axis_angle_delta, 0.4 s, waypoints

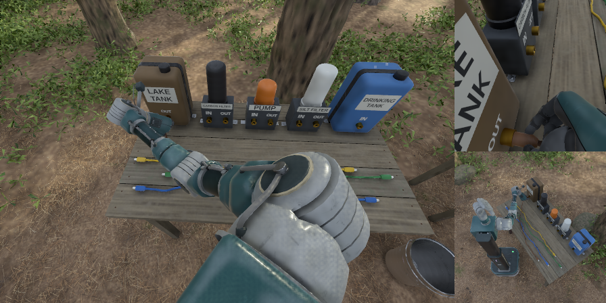R 642 -334 874, 53 -40 -75, -82 -45 -34, 2, tips 8 37 122, 15 63 125, 7 45 63, -10 44 55, -22 42 51. Base. Head -53 56. Camera 93 -55 1461, 34 -45 -83, -80 -60 0

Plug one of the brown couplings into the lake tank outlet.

position: 0.1 0.0 -0.2; rotation: -0.74 -0.65 0.21 0.8; gripper: 0.5; thumb: 0.0 -0.3 0.0; index: 0.0 0.3 0.0; middle: 0.0 0.0 0.0; ring: 0.0 0.0 0.0; little: 0.1 -0.1 0.1
base: 0.1 0.0 -0.1
